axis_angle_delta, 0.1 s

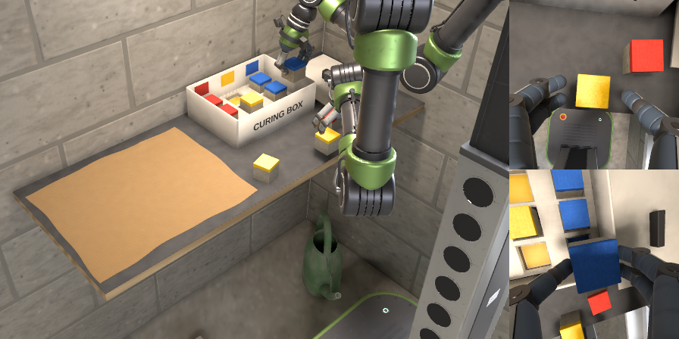R 592 -102 156, 19 -26 -94, -7 -96 26, 45, tips 0 -31 144, 12 31 146, -12 31 146. L 389 -42 93, 43 0 -90, 1 -100 0, 64, tips 0 42 146, 12 -40 146, -12 -40 146. Base. Camera -476 1037 1025, 57 -53 -63, -67 -74 1

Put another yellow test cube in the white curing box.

right position: 0.0 0.1 -0.5; rotation: 0.05 0.07 1.00 0.2; gripper: 3.0; thumb: 0.0 3.1 -1.2; index: 0.0 -2.7 -0.9; middle: 0.0 -2.6 -0.8
left position: 0.0 0.0 -0.4; gripper: 6.4; thumb: 0.0 -0.1 0.0; index: 0.0 0.0 0.0
base: 0.0 0.0 0.0
